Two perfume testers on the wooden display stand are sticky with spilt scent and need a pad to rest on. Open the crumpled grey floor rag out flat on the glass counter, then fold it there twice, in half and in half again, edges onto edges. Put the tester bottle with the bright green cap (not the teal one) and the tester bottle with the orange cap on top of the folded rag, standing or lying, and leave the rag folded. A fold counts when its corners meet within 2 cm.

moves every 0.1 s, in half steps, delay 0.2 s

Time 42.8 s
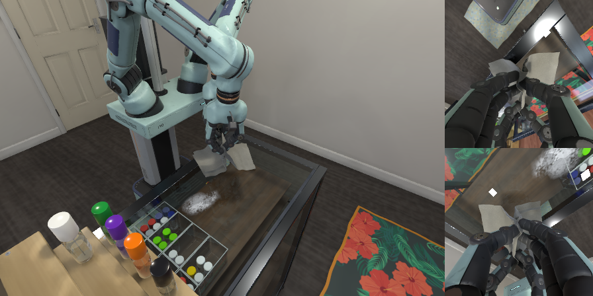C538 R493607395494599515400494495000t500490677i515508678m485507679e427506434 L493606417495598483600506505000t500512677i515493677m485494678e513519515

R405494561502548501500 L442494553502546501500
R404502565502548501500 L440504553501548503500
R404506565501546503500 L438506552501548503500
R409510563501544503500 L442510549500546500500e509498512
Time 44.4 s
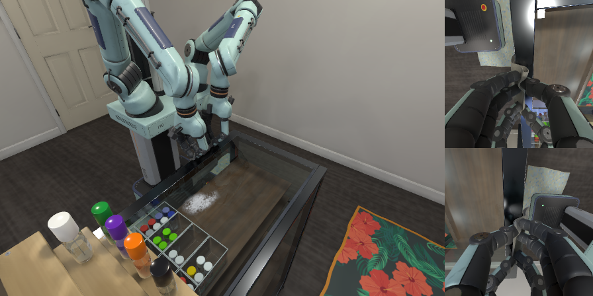C538 R478626402504599517422493562000t500491677i515508678m485507679e422504434 L492625420485599491578506438000t500512677i515493677m485494679e522534508

R569502438e553546466 L569502438491500497500
R570502436e554550469 L569502438491500497500
R571502439 L571502441492500497500
R569502438 L571502441492500497500
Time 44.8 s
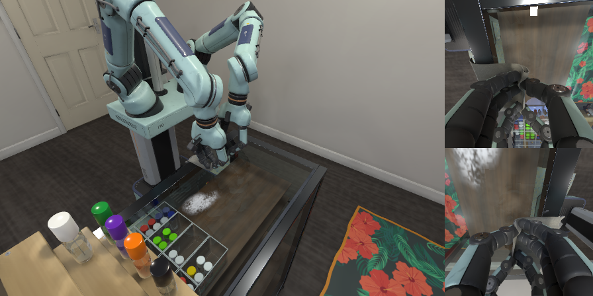C538 R495626387504598517422493562000t500491677i515508678m485507679e434514427 L509626405487598486578502438000t500512677i515493677m485494678e522542502

R566502441 L565502443491500495500
R560504445 L560504445491500495500
R547502460 L547504458
R531502473 L532504471496500499500
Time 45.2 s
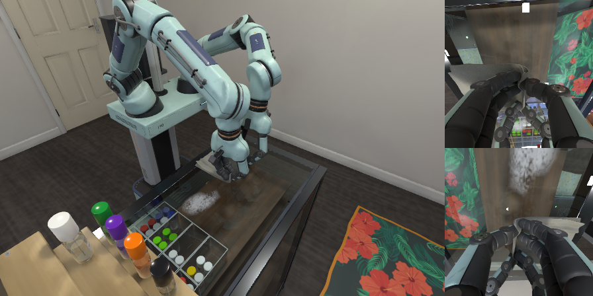C538 R508626376504598517422493562000t500491677i515508678m485507679e446527421 L521626394489598481578497437000t500512677i515493677m485494679e519553494

R514502484 L514504486
L504504495
hold
hold
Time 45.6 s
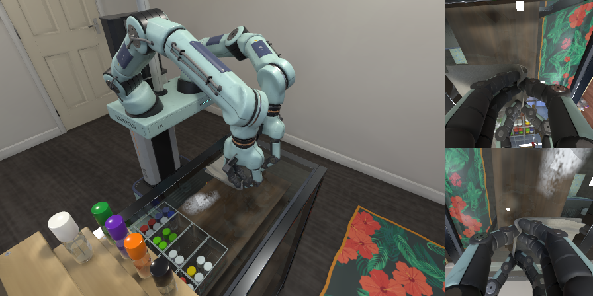C538 R513626371505599517422493562000t500491677i515508678m485507679e450533419 L527626389489597479578495437000t500512677i515494677m485494679e516558490

R500500500t500512494 L500502500
R500498500t500505496i500499498m500496497 L500500500t500494496i500500499m500503497
R500496500t500489499i500513500m500512499 L500498500t500510499i500485501m500487499
R501494498t500477500i500524500m500525499 L499496497t500521500i500475501m500475500
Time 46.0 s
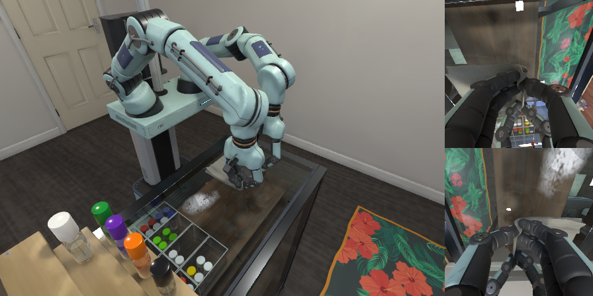C538 R514626371505599516422494562000t500490677i515508677m485507679e450532420 L528626389489597479578495437000t500512677i515493677m485494678e516558490

R503492497t500474501i500525501m500527500 L501494496t500524501i500474502m500473501
R503494497t500483501i500516501m500518500 L503494497498500499500t500515501i500478501m500482501
R506490496 L506490496496500499500i500485500m500492500
R509480493t500499500m500502500 L508480495494500498500i500490500
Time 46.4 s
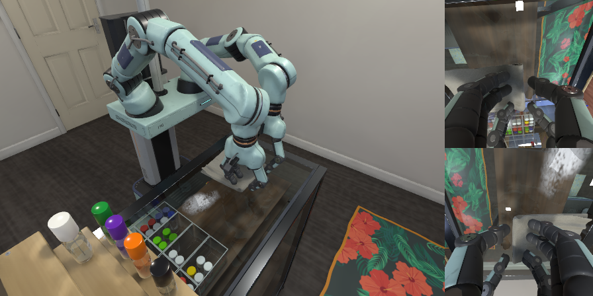C538 R514625370505599516422494562045t500465677i515533678m485533678e450533420 L528625388490597479578494438045t500535677i515466678m485468679e515558489

R508466490500496500500 L511466500492500497500i500499500
R502458488500492500500 L513458511491500497500i500505500
R490460488500484500500 L511462534491500497500i500506500e550444561
R476466489500478500500 L507468556i500505500
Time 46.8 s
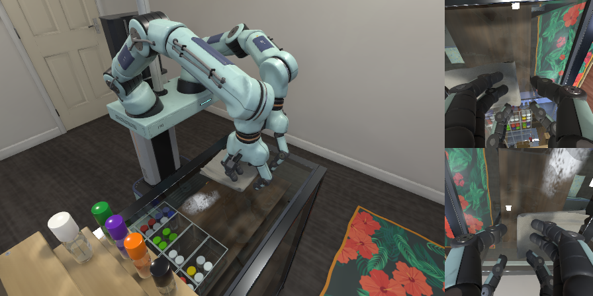C538 R515619368504599516420494560046t500465677i515533678m485534678e451534419 L530619388492596474578490438048t500535677i515462678m485467678e518552494

R466470488500474500500 L504472570497500501500
R458470487500470500500 L502474582
R452470485500466500500 L503478592500500500500
R448470485500458500500 L500476604502496501500
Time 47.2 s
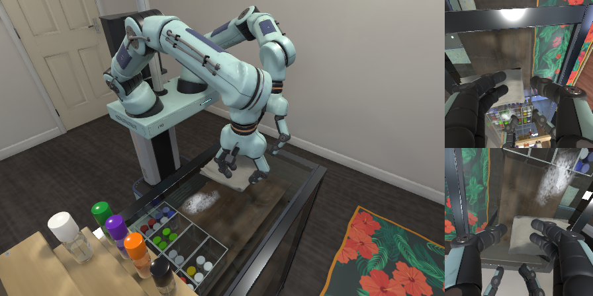C538 R509612365501599517410494544046t500465677i515533678m485534678e447532418 L532613402493595471578487438046t500535677i515466678m485467678e529539511

R446466485500448500500 L499472614504492501500
R448464485497434497500 L494468621509482503500
R454462485494422494500 L490466622516468504500
R462462488494412494500 L485464618520456503500e473436573
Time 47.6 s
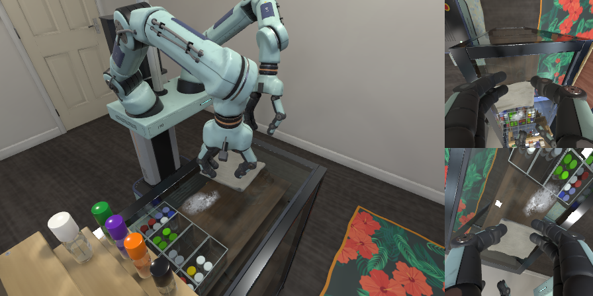C538 R497605362496599515400495507046t500465677i515533678m485534678e441527418 L532607426494596472582488444046t500535677i515466678m485467678e533524533

R468464488493406491500 L482464613522448504500
R474466490493404491500 L484464609524446504500
R471464492493406491500 L483464606524446504500
R472466490493410491500e450472503 L482466598521450506500
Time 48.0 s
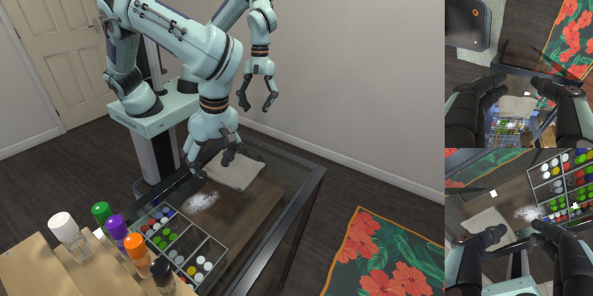C538 R490597359495600507418500443046t500465677i515533678m485534678e433520419 L529600451500599484597496475046t500535677i515466678m485467678e526511548

R476468489495412492500e453478500 L485472582519460505500
R481470489496416494500 L489478564516468504500
R485474488498418495500 L494486540512478502500
R488476491499420497500 L497494520508488501500
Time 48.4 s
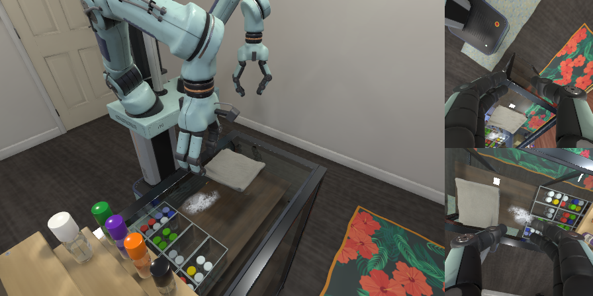C538 R485590357499600500470500405046t500465677i515533678m485534678e423515420 L525594469501600497600500506046t500535677i515466678m485467678e518503558

R489476490500422500500 L499498508
R491478488500424500500
R491480490500424500500e492508486
R491478490500424500500e492510486
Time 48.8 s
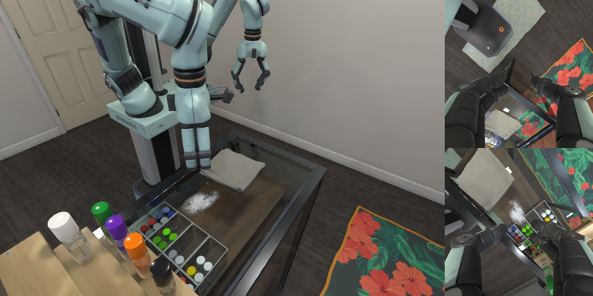C538 R482585354500600500534500406046t500465677i515533678m485534678e421515419 L525593472500600500599500511046t500535677i515466678m485467678e517502558

R493478489500426500500e495508490
R493478489499424502500
R492478486496418501500
R492480482492414499500
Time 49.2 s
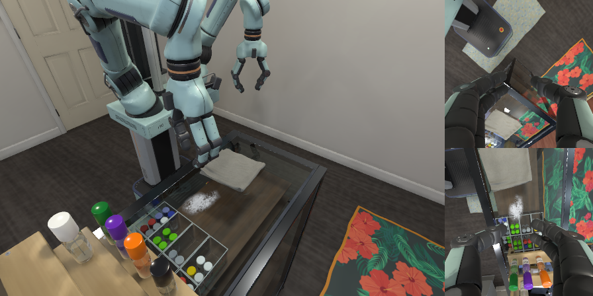C538 R481580352500600500574500433046t500465677i515533678m485534678e419516417 L525593472500600500599500511046t500535677i515466678m485467678e517502558

R491482478484408498500
R491484471476404496500
R492486469472404494500
R493486468470404493500
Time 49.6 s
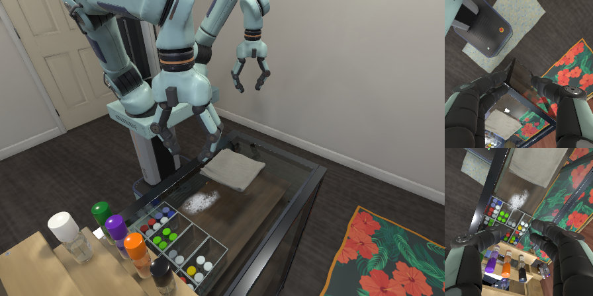C538 R479577347505599490600495495046t500465677i515533678m485534678e414514418 L525593472500600500599500511046t500535677i515466678m485467678e517503558

R491488465470410493500
R488490462473418492500
R481496453477430492500
R471506434483448494500
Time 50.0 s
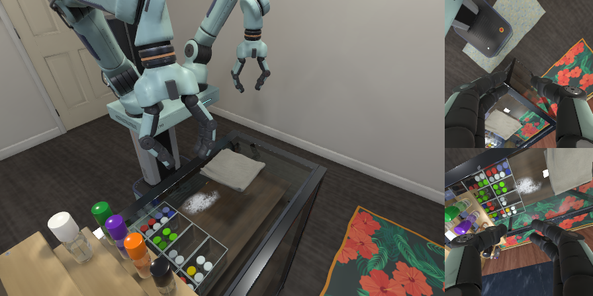C538 R478574339521595478581496559046t500465677i515533678m485534678e402510419 L525593472500600500599500511046t500535677i515466678m485467678e517503558

R459514415491468497500
R449524401496486499500e497554444
R444528397498496499500
R445528401
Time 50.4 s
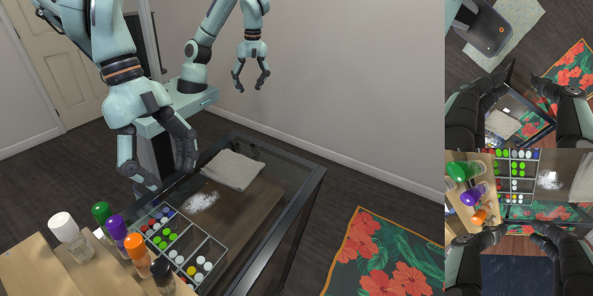C538 R470576322529593477562500578046t500465677i515533678m485534678e399517411 L525593472500600500599500511046t500535677i515466678m485467678e517502558

R452524415
R466518436
R476512459
R488504481
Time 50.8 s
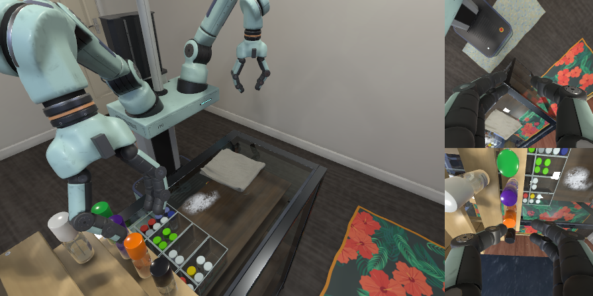C538 R460582304530593478562499579046t500465677i515533678m485534678e403531400 L525593472500600500599500511046t500535677i515466678m485467678e517502558

hold
hold
hold
hold
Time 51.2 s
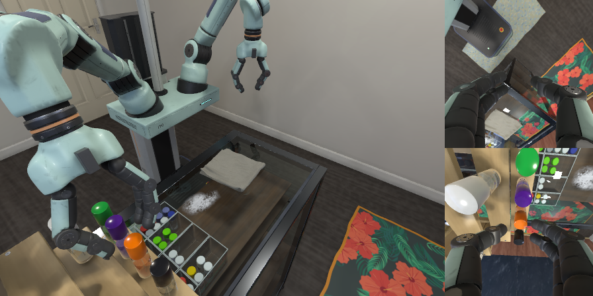C538 R458582302530593477562500578046t500465677i515533678m485534678e404534399 L525593472500600500599500511046t500535677i515466678m485467678e517502558

R502508501
R502520501
R502534501
R501542503
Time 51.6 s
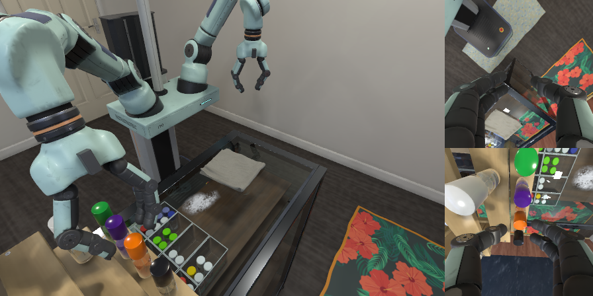C538 R458584302529593477562500578046t500465677i515533678m485534678e403533399 L525593472500600500599500511046t500535677i515466678m485467678e517502558

R501538503
R501526503
R500514500
hold
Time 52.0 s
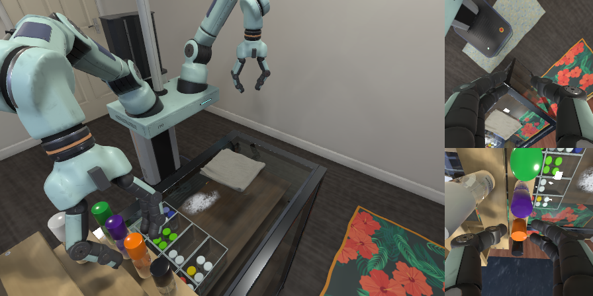C538 R459592302529593477562500578046t500465677i515533678m485534678e401533399 L525593472500600500599500511046t500535677i515466678m485467678e517502558

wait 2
Rt500504500i500496500m500497500
Rt500505500i500495500m500495500
Rt500505500i500495500
Rt500505500i500495500m500495500
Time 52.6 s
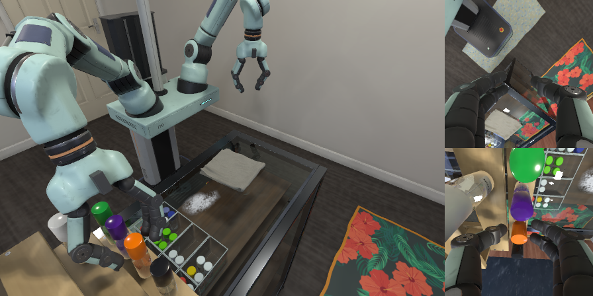C538 R459593302529593477562500578043t500467677i515532678m485533678e400533399 L525593472500600500599500511046t500535677i515466678m485467678e517502558

Rt500505500i500495500m500496500
Rt500505500i500495500m500496500
Rt500505500i500495500m500496500
Rt500505500i500495500m500496500
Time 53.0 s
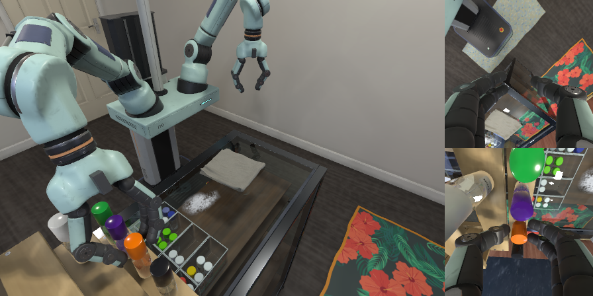C538 R459593302529593477562500578031t500473677i515526678m485527678e400533399 L525593472500600500599500511046t500535677i515466678m485467678e517502558

Rt500505500i500495500m500496500
Rt500500499i500495500m500501500
Rt500503499i500497499m500498500
Rt500509497i500494498m500494498
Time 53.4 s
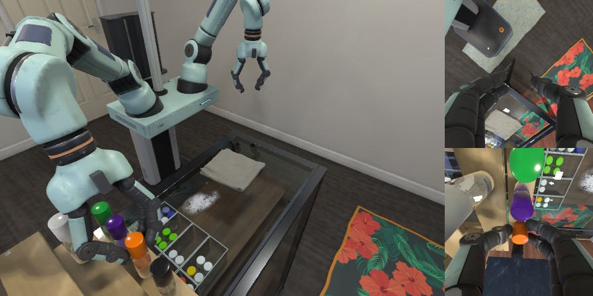C538 R459593302529593477562500578024t500476677i515521679m485524678e400533399 L525593472500600500599500511046t500535677i515466678m485467678e517502558

Rt500512496i500493497m500492498
Rt500509497i500494498m500494498
R500494500t500510496i500493497m500493497
R499486502
R509476512
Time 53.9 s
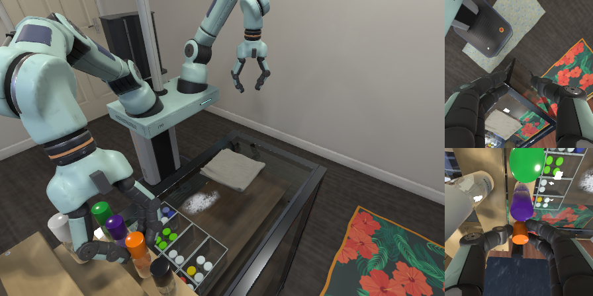C538 R459592302529593477562500578021t500478676i515520678m485523678e401533399 L525593472500600500599500511046t500535677i515466678m485467678e517502558

R520468526m500492498
R539470550
R556478574t500511496i500491497m500491498
R566490592t500512496i500490497m500489497
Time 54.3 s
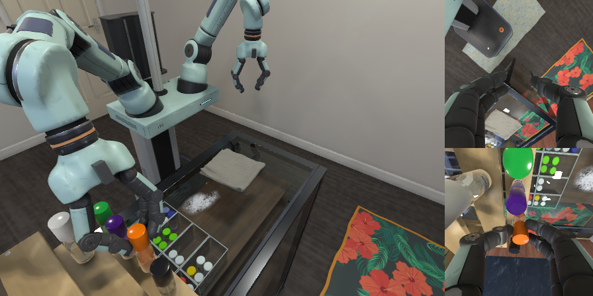C538 R462588306529593477562500578021t500479676i515520678m485524677e401528402 L525593472500600500599500511046t500535677i515466678m485467678e517502558

R567498601t500513495i500489496
R566506605
R564510606e496460539
R563510608e498468535
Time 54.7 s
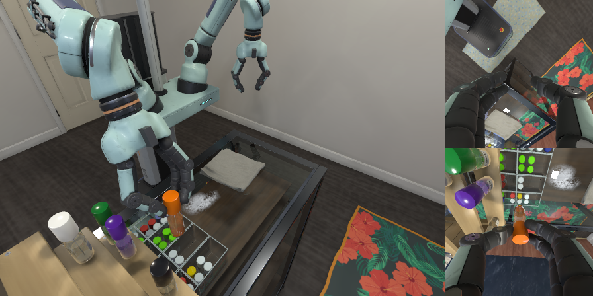C538 R476586325529593476562500578020t500479676i515520678m485523678e400516412 L525593472500600500599500511046t500535677i515466678m485467678e517502558

R563510608
R563510608
R562512605
R562512605
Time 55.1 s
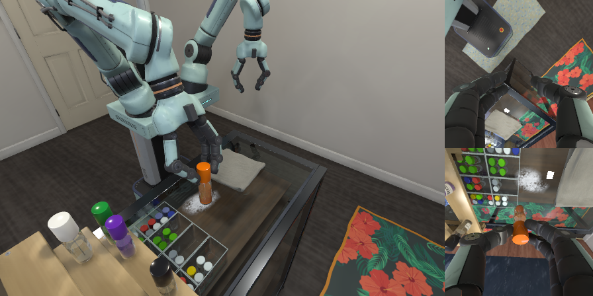C538 R489589348529593476562500578020t500479676i515520678m485523678e400509420 L525593472500600500599500511046t500535677i515466678m485467678e517503558

R562512605
R560512605
R557514600
R549522582
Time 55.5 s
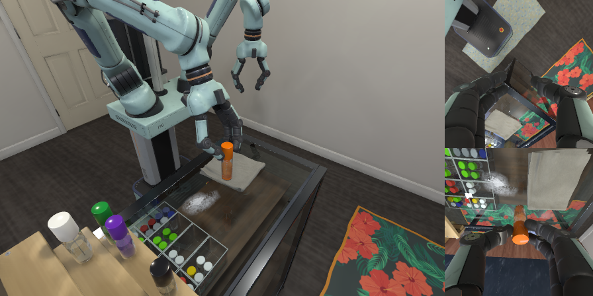C538 R504592374529593476562500578020t500479676i515520678m485523678e405505426 L525593472500600500599500511046t500535677i515466678m485467678e517503558

R533532557
R518542532
R507548511
R501544503
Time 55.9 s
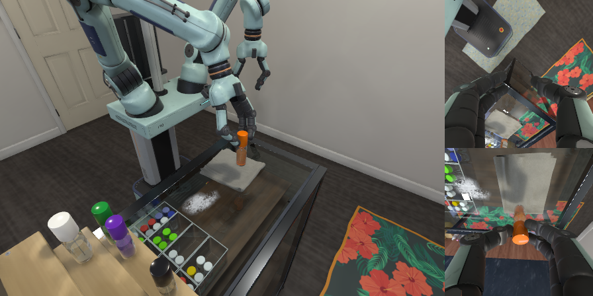C538 R511597386529593476562500578020t500479676i515520678m485523678e411505427 L525593472500600500599500511046t500535677i515466678m485467678e517503558

R498532499
R497518501
R500506500
hold
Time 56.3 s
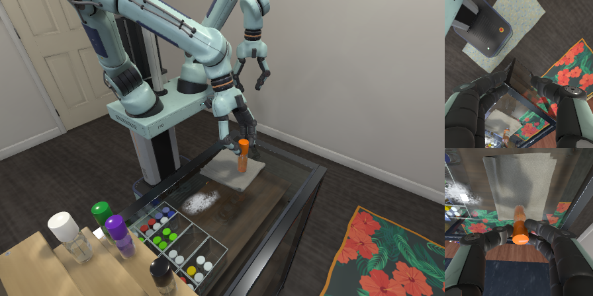C538 R512606387529593477562500578020t500479676i515520678m485523678e412507425 L525593472500600500599500511046t500535677i515466678m485467678e517503558

hold
hold
R500502500
R500506500
R500510500
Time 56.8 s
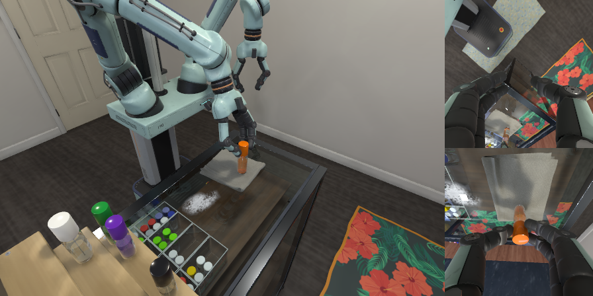C538 R512606387529593477562500578020t500479676i515520678m485523678e412507425 L525593472500600500599500511046t500535677i515466678m485467678e517503558

R500510500
R500512500
R498512499
R500498500
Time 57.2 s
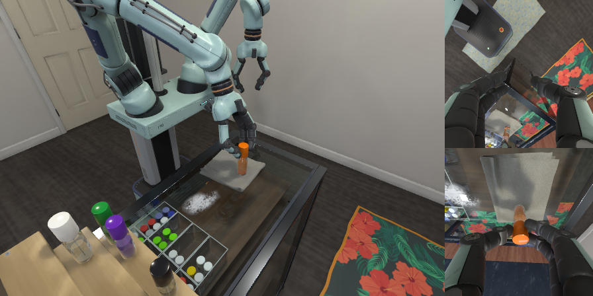C538 R512608387530593477562500578020t500479676i515520678m485523678e413508425 L525593472500600500599500511046t500535677i515466678m485467678e517503558

hold
R500500500
hold
hold
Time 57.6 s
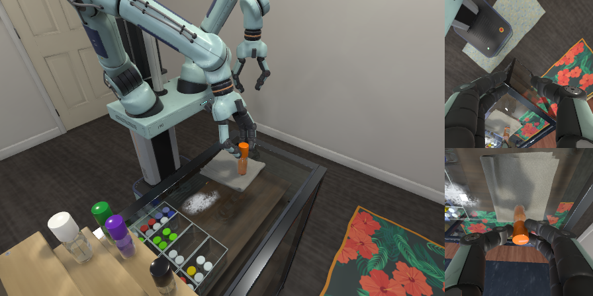C538 R512608387529593477562500578020t500479676i515520677m485523678e413508425 L525593472500600500599500511046t500535677i515466678m485467678e517503558

hold
Rt500508497i500494498m500493498
Rt500501500i500499500m500499500
Rt500499500i500501500m500501500
hold
Rt500500499i500501500m500501500
Rt500499500i500501500m500501500
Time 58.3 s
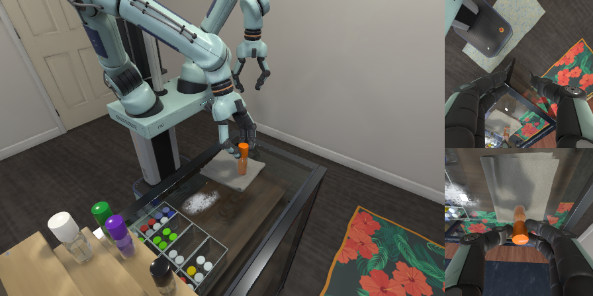C538 R512608387529593477562500578023t500477676i515521678m485524678e413508425 L525593472500600500599500511046t500535677i515466678m485467678e517503558

Rt500496500i500504500m500504500
Rt500490500i500510500m500509500
Rt500489500i500512500m500510500
Ri500508500m500506500
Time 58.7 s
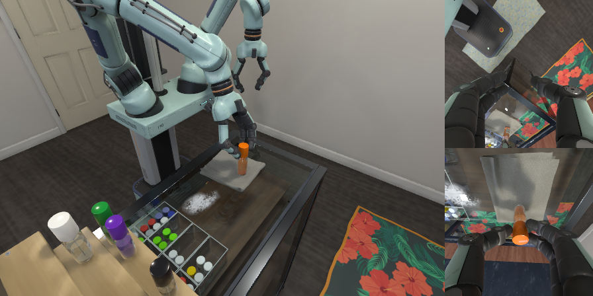C538 R512608387529593477562500578028t500475676i515524678m485527678e413508425 L525593472500600500599500511046t500535677i515466678m485467678e517503558

Rm500501500
hold
R500496500
R500486500
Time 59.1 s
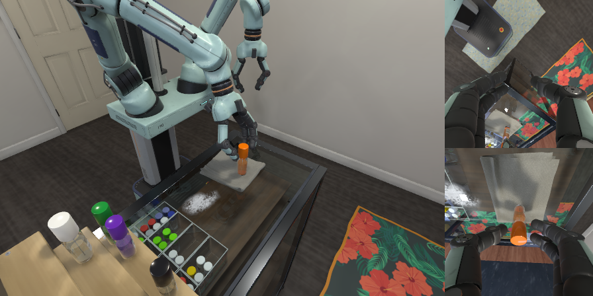C538 R512608387529593477562500578046t500465676i515533678m485534678e413508425 L525593472500600500599500511046t500535677i515466678m485467678e517503558

R500470500
R499452502
R499446502
R500458500
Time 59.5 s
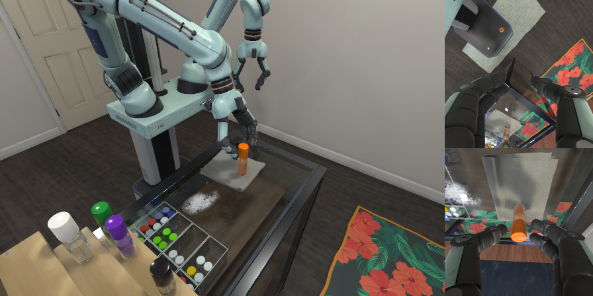C538 R512603387529593477562500578046t500465676i515533678m485533678e411506426 L525593472500600500599500511046t500535677i515466678m485467678e517503558

R496470494
R483480483501504503500
R465478466505506504500
R444470443506510506500
